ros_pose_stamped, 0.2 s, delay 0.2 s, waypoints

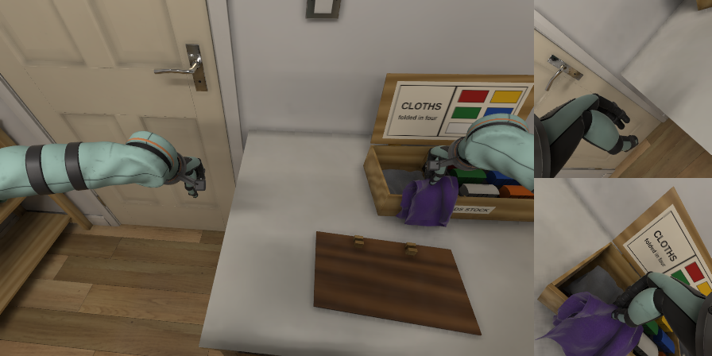R 599 -343 124, -4 -10 -99, 100 -5 -4, 0, tips 11 30 104, 18 40 105, 7 43 106. L 527 211 123, 0 0 -100, -100 2 0, 22, tips 13 -22 104, 18 -57 105, 3 -56 105. Base. Head 5 38. Camera 158 7 565, 68 7 -73, 9 -100 -1
right_pose: {position: {x: 0.5990, y: -0.3429, z: 0.1237}, orientation: {x: 0.723, y: 0.688, z: -0.050, w: 0.020}}
right_gripper: {position: 0.0000}
right_thumb: {thumb_x: 0.0106, thumb_y: 0.0301, thumb_z: 0.1043}
right_index: {index_x: 0.0180, index_y: 0.0399, index_z: 0.1046}
right_middle: {middle_x: 0.0073, middle_y: 0.0432, middle_z: 0.1058}
left_pose: {position: {x: 0.5271, y: 0.2107, z: 0.1231}, orientation: {x: 0.701, y: -0.713, z: -0.001, w: 0.001}}
left_gripper: {position: 0.0219}
left_thumb: {thumb_x: 0.0125, thumb_y: -0.0221, thumb_z: 0.1043}
left_index: {index_x: 0.0180, index_y: -0.0571, index_z: 0.1050}
left_middle: {middle_x: 0.0034, middle_y: -0.0563, middle_z: 0.1049}
base: {forward: 0.0000, left: 0.0000, turn_left: 0.000}
head: {pan: 0.088, tilt: 0.664}

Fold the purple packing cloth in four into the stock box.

right_pose: {position: {x: 0.6119, y: -0.3409, z: 0.1189}, orientation: {x: 0.719, y: 0.692, z: -0.054, w: 0.016}}
right_thumb: {thumb_x: 0.0165, thumb_y: 0.0575, thumb_z: 0.0910}
right_index: {index_x: 0.0156, index_y: 0.0246, index_z: 0.0960}
right_middle: {middle_x: 0.0044, middle_y: 0.0330, middle_z: 0.0994}
left_pose: {position: {x: 0.5271, y: 0.2113, z: 0.1225}, orientation: {x: 0.701, y: -0.713, z: -0.001, w: 0.001}}
left_gripper: {position: 0.0220}
left_thumb: {thumb_x: 0.0125, thumb_y: -0.0223, thumb_z: 0.1043}
left_index: {index_x: 0.0180, index_y: -0.0570, index_z: 0.1050}
left_middle: {middle_x: 0.0034, middle_y: -0.0562, middle_z: 0.1050}
base: {forward: 0.0000, left: -0.0001, turn_left: 0.000}
head: {pan: 0.092, tilt: 0.658}
